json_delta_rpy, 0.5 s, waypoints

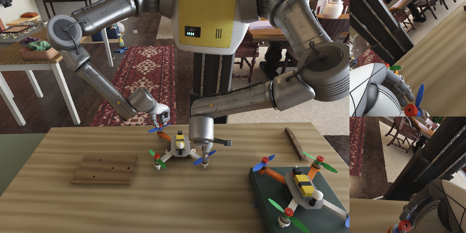R 274 -157 904, -1 -1 -100, -97 25 0, 14, tips 16 36 133, 26 66 135, 6 66 134, -11 44 67. L 382 97 905, 1 1 -100, 98 19 1, 31, tips 15 -28 134, 26 -74 135, 7 -75 135, -11 -45 68. Base. Camera 976 220 1532, -74 -31 -59, -37 93 -3

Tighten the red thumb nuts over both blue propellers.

{"right": {"position": {"x": 0.0, "y": -0.9, "z": -0.8}, "rotation": {"roll": 0.6, "pitch": -0.4, "yaw": -59.6}, "grip": 0.00, "thumb": {"thumb_x": 1.0, "thumb_y": 18.2, "thumb_z": -5.8}, "index": {"index_x": -2.4, "index_y": -12.3, "index_z": -3.7}, "middle": {"middle_x": -0.2, "middle_y": -8.7, "middle_z": -2.9}, "ring": {"ring_x": 0.0, "ring_y": 1.3, "ring_z": -6.0}}, "left": {"position": {"x": -1.2, "y": 1.0, "z": -0.3}, "rotation": {"roll": -0.5, "pitch": -0.3, "yaw": 60.5}, "thumb": {"thumb_x": 0.1, "thumb_y": 0.2, "thumb_z": 0.0}, "index": {"index_x": 0.0, "index_y": 0.1, "index_z": 0.0}, "middle": {"middle_x": 0.0, "middle_y": 0.2, "middle_z": -0.1}, "ring": {"ring_x": 0.0, "ring_y": 1.5, "ring_z": 3.2}}, "base": {"forward": 0.0, "left": -0.1, "turn_left": 0.0}}
